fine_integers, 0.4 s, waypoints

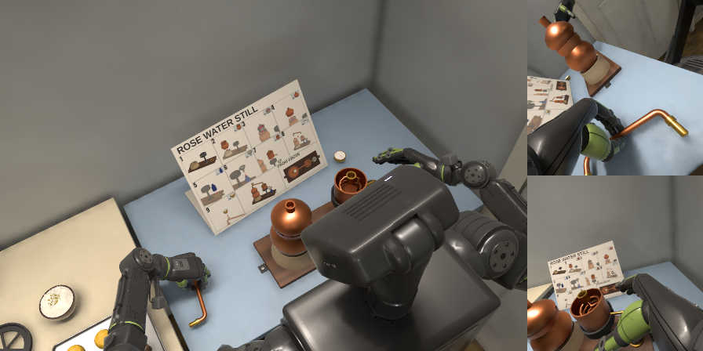R 374 -315 221, 27 78 -56, 96 -28 7, 96, tips 15 -12 123, 21 104 125, 4 106 125, -12 107 121, -28 104 102. L 458 226 30, 1 -1 -100, 14 99 -1, 7, tips 15 -34 124, 24 -55 125, 6 -56 125, -10 -40 61, -21 -40 56. Base. Camera -159 243 1274, 54 -23 -81, -49 -87 -9
37433,-31515,22079,-18928,-14698,-10707,9600,1546,-1227,12298,2080,10384,12485,389,10604,12549,-1246,10692,12146,-2772,10413,10233,45843,22587,3007,2263,31244,-99,651,1516,-3392,12419,2441,-5508,12540,611,-5579,12492,-962,-4018,6099,-2088,-4023,5554,0,0,0

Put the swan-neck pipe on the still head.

37412,-31523,22089,-18928,-14703,-10712,9600,1538,-1142,12346,2084,10463,12478,394,10564,12544,-1250,10688,12150,-2788,10361,10324,45812,22595,5360,2255,31245,-110,0,1736,-5569,11632,2178,-4449,12126,511,-4579,11992,-954,-4119,5742,-2087,-4050,5230,4,2,1
